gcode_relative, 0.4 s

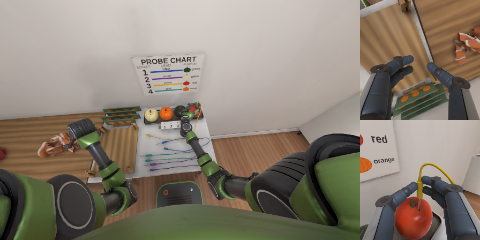R 658 -186 1017, 71 -71 -3, -70 -71 9, 6, tips 0 -12 145, 12 11 146, -12 11 146. L 419 493 1044, 0 20 -98, 45 88 18, 26, tips 0 22 145, 12 -21 147, -12 -21 147. Base. Camera 102 -6 1701, 54 -5 -84, -10 -100 0

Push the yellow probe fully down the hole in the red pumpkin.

T1 G91 G1 X-0.6 Y0.4 Z-7.2 A0.0 B0.0 C0.0 S0.0
T1 M100 (thumb) 0.0 -1.1 0.1
